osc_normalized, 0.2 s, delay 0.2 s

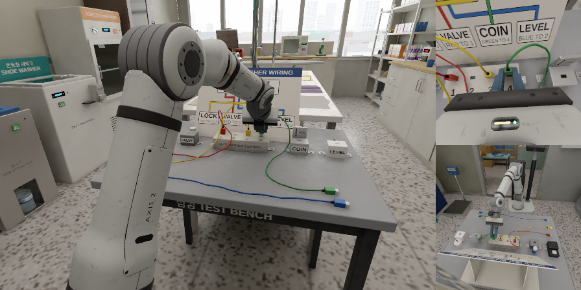R 708 -237 79, 70 -10 -71, -14 -99 0, 17. Camera -117 -192 373, 91 13 -40, 12 -99 -3

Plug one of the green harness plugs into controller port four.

[0.000, 0.000, -0.033, 0.000, 0.000, 0.000, 1.00]
